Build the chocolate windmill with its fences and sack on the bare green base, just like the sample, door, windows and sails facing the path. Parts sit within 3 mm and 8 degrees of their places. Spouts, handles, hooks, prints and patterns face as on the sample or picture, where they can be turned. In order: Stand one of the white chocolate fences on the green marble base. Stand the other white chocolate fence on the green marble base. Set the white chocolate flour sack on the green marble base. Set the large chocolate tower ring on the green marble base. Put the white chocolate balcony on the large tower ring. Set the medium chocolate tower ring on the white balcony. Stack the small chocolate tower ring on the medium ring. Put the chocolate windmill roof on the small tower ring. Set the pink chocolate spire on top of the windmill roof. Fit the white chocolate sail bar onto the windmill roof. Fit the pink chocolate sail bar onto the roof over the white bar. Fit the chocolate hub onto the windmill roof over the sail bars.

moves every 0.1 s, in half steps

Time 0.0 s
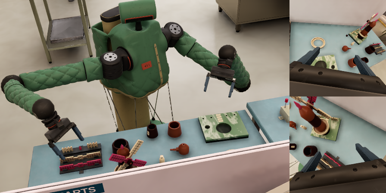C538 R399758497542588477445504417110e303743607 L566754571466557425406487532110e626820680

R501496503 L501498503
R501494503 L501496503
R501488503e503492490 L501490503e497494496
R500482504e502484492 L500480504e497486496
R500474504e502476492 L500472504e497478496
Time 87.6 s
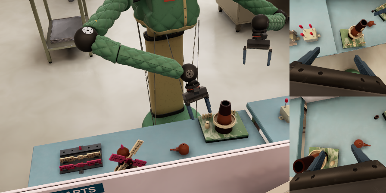C538 R543769549525587458408508461083e414679599 L624747618485582445403500525110e693747749

R462516482495460497500e465494515
R462518482495460497500
R462518482495460497500
R464518483495460497500
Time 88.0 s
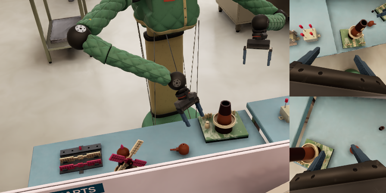C538 R536773545538585464424507436083e405677603 L624747618485582445403500525110e693747749

R465522485495460497500
R463526484495460497500
R466526486496460498500e500496500
R469526485496460498500
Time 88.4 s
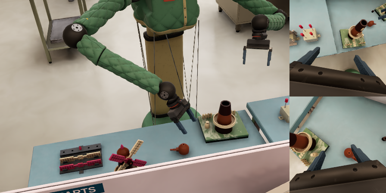C538 R529779541548584475445506416083e401676605 L624747618485582445403500525110e693747750

R471528486495460497500
R469536490494460499500
R473534492494460499500
R474536493495458497500
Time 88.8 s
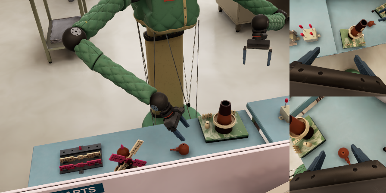C538 R523787538555582486471503404083e398681607 L624747618485582445403500525110e693746750

R479538493495458497500
R482540495495460497500
R489534499496466500500
R491530500496472500500
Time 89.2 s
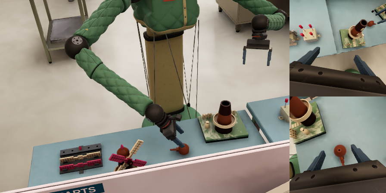C538 R520795537558581499498501400083e398694609 L624747618485582445403500525110e693746750

R497514501496484498500
hold
hold
hold
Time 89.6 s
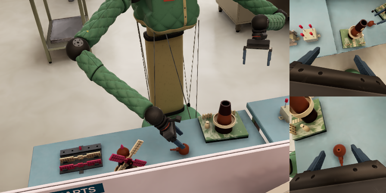C538 R520796537559581501502500400083e399697609 L624747618485582445403500525110e693746750

hold
R504512500
R509528500
R515546501
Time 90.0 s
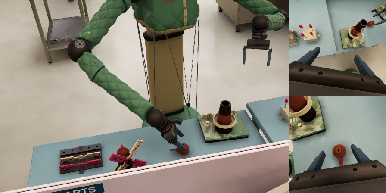C538 R521801537559581501502500400083e400698609 L624747618485582445403500525110e693746750

R516552500
R517552502e544536485
R512544502e538530489
R512530502499500502500e534528491
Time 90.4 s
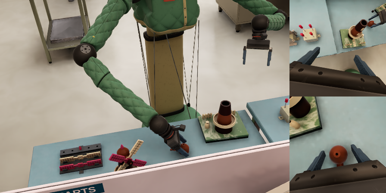C538 R525812537559581502502500400083e406704607 L624747618485582445403500525110e693747750

R506518501e525524496
R502506501e522516494
hold
hold
R501496503500500500468
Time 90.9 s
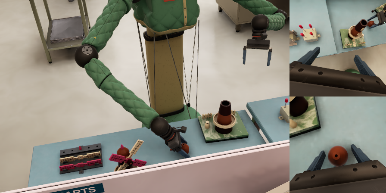C538 R525813537558581501502500400083e408706607 L624747618485582445403500525110e693747750

hold
hold
hold
hold
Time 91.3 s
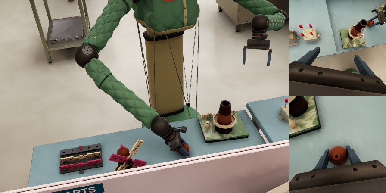C538 R526813537558581501502500400053e408706607 L624747618485582445403500525110e693747750

hold
R499486502500502500497
R501474503
R506458506498508499500
R513446509500518500500
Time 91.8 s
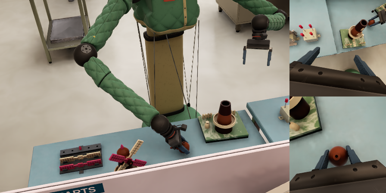C538 R526809537558581500499500400053e407703607 L624747618485582445403500525110e693747750

R525436513500528500500
R534432516500534500500
R540434519500534500500e526422473
R539436521500534500500e527428476
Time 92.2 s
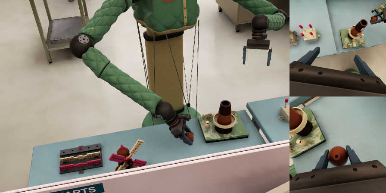C538 R533796540557581487477500403053e407687603 L624747618485582445403500525110e693746750

R536442522500534500500e522464485
R536448522502534501500e509502496
R538446523502536501500
R543444526500538500500
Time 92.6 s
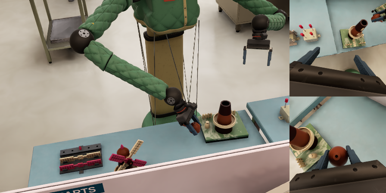C538 R541785544551582474454500411053e408683602 L624747618485582445403500525110e693747750

R546440528500540500500
R548440529500540500500
R551440528500542500500
R553442531498542499500e555510478
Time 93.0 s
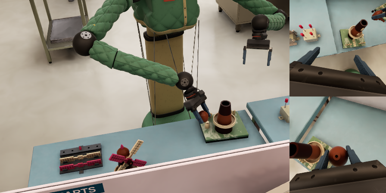C538 R551773550542582460431500428053e412685601 L624747618485582445403500525110e693747750

R553448533500540500500e564506475
R554450534500540500500e571508475
R556454535500542500500e581508473
R557460538500540500500e590508474
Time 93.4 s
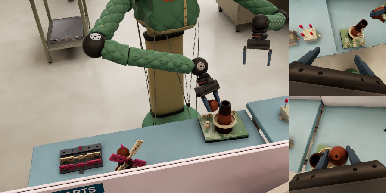C538 R562763556528582449413500451053e425686596 L625747618485582445403500525110e693747750

R557468538500540500500e595514477
R557486538500540500500e600520479
R553502536500538500500e600526484
R538514527500528500500
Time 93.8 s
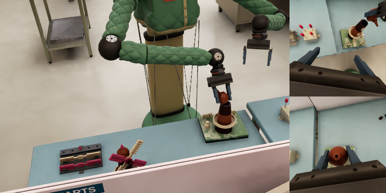C538 R575761564513582444403500478053e444689592 L625747618485582445403500525110e693747749

R520516518498520499500
R506510510
R498500504
R497496501500500500500
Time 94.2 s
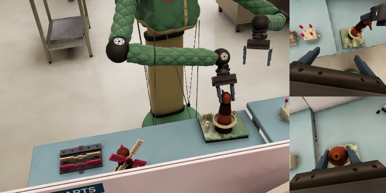C538 R578763566508581442401500487053e449692592 L624747618485582445403500525110e693747749

hold
R499498502
R499500502
R497502501
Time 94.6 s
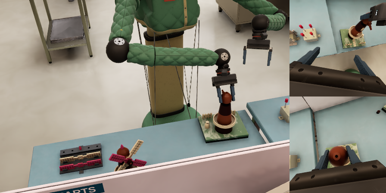C538 R578763566508581442401500487053e450692592 L625747618485582445403500525110e693747749

R496508500
R496512500
R497514501
R497512501
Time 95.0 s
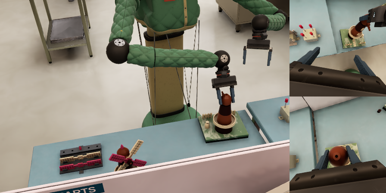C538 R578766566508581442401500486053e450694592 L625747618485582445403500525110e693747749

R497510501
R497506501
hold
hold
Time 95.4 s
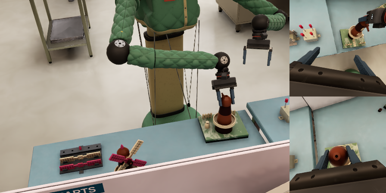C538 R578768565508581442401500487053e450695592 L625747618485582445403500525110e693747749

R496500503500500500518
hold
hold
hold
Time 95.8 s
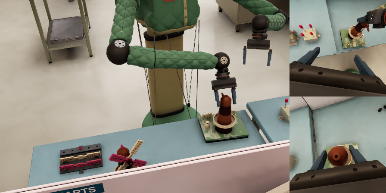C538 R577768565508581442401500487071e450695592 L625747618485582445403500525110e693747749

R499496502
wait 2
R498488504
R496478507
R496464511e506484497
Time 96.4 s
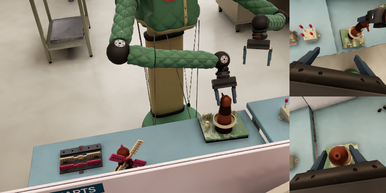C538 R578766566508581442401500486071e450694592 L625747618485582445403500525110e693747749

R494454515e505478496
R490440515e496470495
R479434514
R459424508
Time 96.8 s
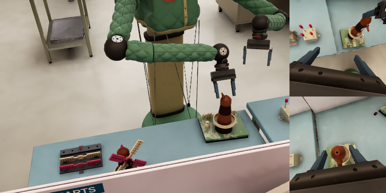C538 R576756569508581442401500486071e447688591 L625747618485582445403500525110e693747749

R441420504
R422424501e426460510
R407434499e416460516
R394450497500502500500e405472523
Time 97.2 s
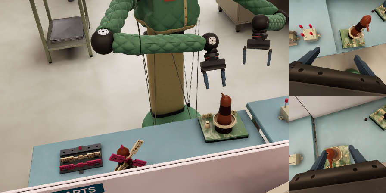C538 R561741569508581442401500486071e431679594 L624747618485582445403500525110e693747749

R388466496e401482531
R387482495502506501500e401492535
R385494494500510500463e408498539
R381502492500514500500e408502543
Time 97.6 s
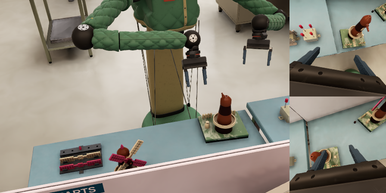C538 R538736567506581442400500490071e409676601 L624747618485582445403500525110e693747749

R381508492500516500500e413506546
R379516493500516500500e416506550
R379522493500516500500e417506553
R381526492500518500500e423512554
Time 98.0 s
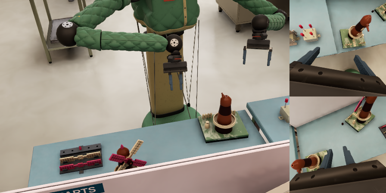C538 R513740565499581442400500502034e389676612 L624747618485582445403500525110e693747749

R386528492499518502500e430514553
R384532491499518502500e434510555
R386538492500516500500e434510558
R386536492500516500500e439506558
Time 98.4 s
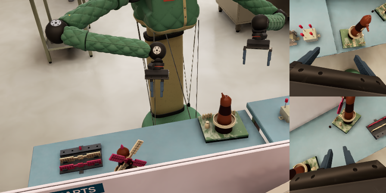C538 R489747563492581442401500514034e373678625 L624747618485582445403500525110e693747749

R390538493500516500500
R393540492500516500500
R393542492500516500500
R391544491499518502500e461502547
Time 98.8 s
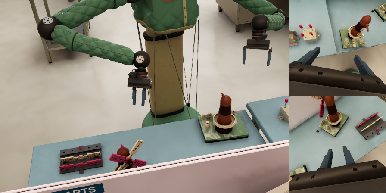C538 R466756560485581444403500525034e361680638 L624747618485582445403500525110e693747749

R395544493499518502500
R395546493500516500500
R395548493500516500500
R396548494500516500500
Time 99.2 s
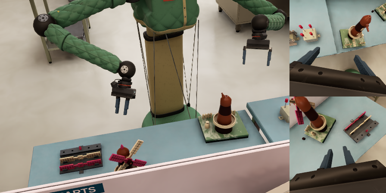C538 R444766558479581446407500537034e353680649 L624747618485582445403500525110e693747749

R396548494499516502500
R397552492499516502500e485500524
R397552492500518500500
R400550491500518500500
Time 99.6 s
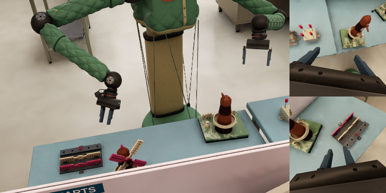C538 R422778556472581449412500548034e348680656 L624747618485582445403500525110e693747749

R397552492500518500500
R402554492500516500500
R405552491499514502500
R413548492499514502500
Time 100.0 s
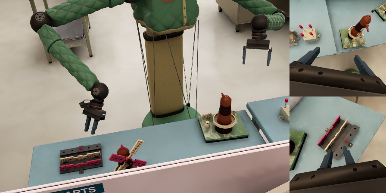C538 R401790553466581453418500558034e346682661 L624747618486582445403500525110e693747749

R427542492500512500500e505504491
R450528496500510500500
R471512498
R487504502
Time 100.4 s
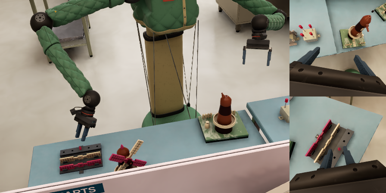C538 R389797551463581455423500563034e346682661 L624747618486582445403500525110e693747749

hold
hold
hold
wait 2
R504496502
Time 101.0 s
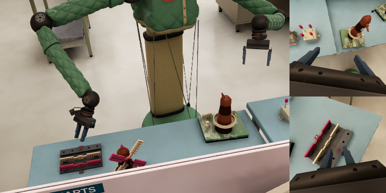C538 R389797551463581455423499563034e346682661 L624747618486582445403500525110e693747749

R505496503
hold
hold
hold
R497516496
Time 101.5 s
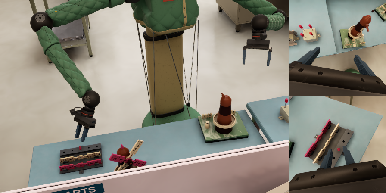C538 R389797551463581455423500563034e346682661 L624747618486582445403500525110e693747749

R493536492498502499500
R491550488
R492548489
R493540492
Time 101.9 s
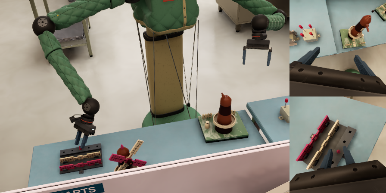C538 R387808549463581455423500564034e349686656 L624747617486582445403500525110e693747749

R496526495
R498510499
R499500502
hold
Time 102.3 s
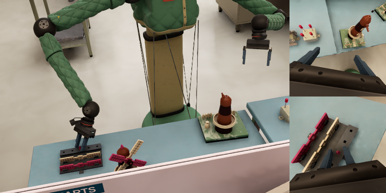C538 R387811548463581455423500564034e350688655 L624747618485582445403500525110e693747749

R501496503500500500477
hold
hold
hold
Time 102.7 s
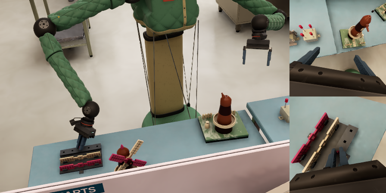C538 R387811548463581455423500564012e350688655 L624747618486582445403500525110e693747749

R501496503499500502497
hold
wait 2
R501492503
R502486501
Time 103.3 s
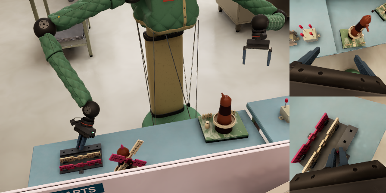C538 R387811548462581455423500564012e350688655 L624747618486582445403500525110e693747749

R502478501
R504472502500498500500
R516464504500496500500
R534458505500492500500
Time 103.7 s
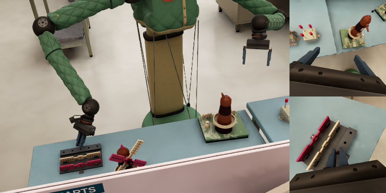C538 R388806548463581454422500563012e349686657 L624747618486582445403500525110e693747749

R561452506500488500500e506490489
R584448509500484500500e509492484
R602444510500480500500e511494481
R608448511500478500500e511500479
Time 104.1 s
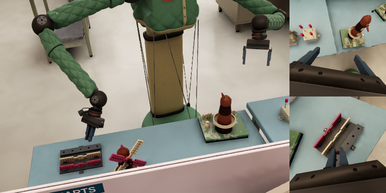C538 R403796550468581451416500554012e349684656 L624747618486582445403500525110e693747750

R611448510498476499500e517500473
R614452512500476500500e520502468
R612454511500478500500e522502464
R612456511500478500500e527504458
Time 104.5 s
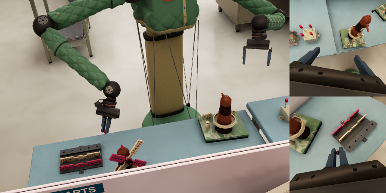C538 R426787552477581446408500540012e351683651 L624747618486582445403500525110e693747749

R614456512500478500500e532504454
R616456513500478500500e533502452
R613460514500478500500e537504449
R616460513500476500500
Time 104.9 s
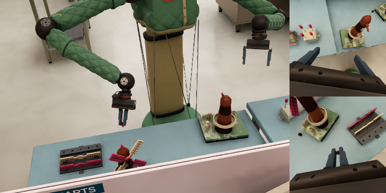C538 R449779554485581443403500525012e357683643 L624747618486582445403500525110e693747749

R616460513500476500500
R615462515500478500500e550504441
R613464514501478498500e552504442
R616464513500478500500e557500438
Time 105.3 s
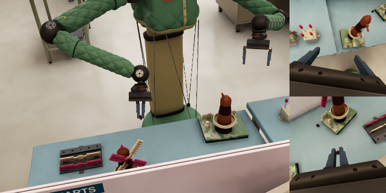C538 R473771556495581442400500508012e366684633 L624747618486582445403500525110e693747749

R616464513500478500500e561504438
R618464514498478499500e566504438
R618464514499476497500e567500441
R615466515500478500500e572498439
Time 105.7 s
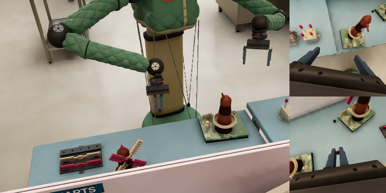C538 R497765559505581441400500492012e378684622 L624747618485582445403500525110e693747749

R615466515500478500500e576496439
R615470515500478500500e580498441
R615470515500476500500e583500445
R615470515500478500500e582496447
